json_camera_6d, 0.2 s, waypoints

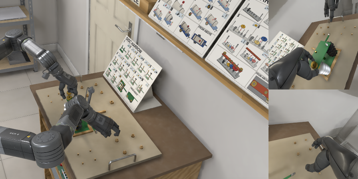R -122 182 1495, 4 53 85, 95 25 -19, 69, tips 15 5 124, 24 89 125, 6 89 125, -10 41 66, -21 39 60. L -328 39 1666, -10 82 56, -99 -11 -1, 18, tips 16 -24 124, 15 -71 125, 7 -44 68, -10 -41 59, -21 -39 54. Base. Camera 1157, 9 -82 -56
{"right": {"position": [-0.122, 0.182, 1.495], "rotation": [0.311, -0.811, 0.495, 0.950, 0.246, -0.195], "gripper": 0.069, "thumb": [0.015, 0.005, 0.124], "index": [0.024, 0.089, 0.125], "middle": [0.006, 0.089, 0.125], "ring": [-0.010, 0.041, 0.066], "little": [-0.021, 0.039, 0.060]}, "left": {"position": [-0.328, 0.039, 1.666], "rotation": [-0.055, 0.561, -0.826, -0.994, -0.112, -0.010], "gripper": 0.018, "thumb": [0.016, -0.024, 0.124], "index": [0.015, -0.071, 0.125], "middle": [0.007, -0.044, 0.068], "ring": [-0.010, -0.041, 0.059], "little": [-0.021, -0.039, 0.054]}, "base": [0.000, 0.000, 0.000]}

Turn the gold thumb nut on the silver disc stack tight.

{"right": {"position": [-0.122, 0.182, 1.495], "rotation": [0.311, -0.812, 0.494, 0.950, 0.246, -0.194], "gripper": 0.070, "thumb": [0.015, 0.004, 0.124], "index": [0.024, 0.089, 0.125], "middle": [0.006, 0.088, 0.125], "ring": [-0.010, 0.041, 0.066], "little": [-0.021, 0.039, 0.059]}, "left": {"position": [-0.327, 0.038, 1.666], "rotation": [0.377, 0.559, -0.738, -0.921, 0.142, -0.363], "gripper": 0.019, "thumb": [0.015, -0.023, 0.124], "index": [0.015, -0.070, 0.125], "middle": [0.007, -0.044, 0.073], "ring": [-0.010, -0.040, 0.064], "little": [-0.021, -0.040, 0.057]}, "base": [0.000, 0.000, 0.000]}
